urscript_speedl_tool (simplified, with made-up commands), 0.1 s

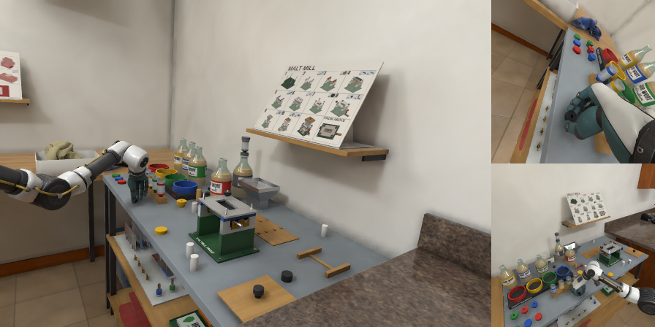R -427 453 1208, 0 100 0, -29 0 96, 20, tips 15 27 124, 21 61 125, 4 63 125, -13 57 122, -28 59 109. Base. Camera 471, 2 22 98, 100 -8 0

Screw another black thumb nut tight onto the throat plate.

speedl(in_tool([0.000, 0.000, 0.000, 0.00, 0.00, 0.00]), a=5)
rq_move(244)
set_thumb([0.000, 0.000, 0.000])
set_index([0.000, 0.000, 0.000])
set_middle([-0.001, -0.012, -0.007])
set_ring([0.000, 0.000, 0.000])
set_little([0.000, 0.000, 0.000])
set_base([0.000, 0.000, 0.00])
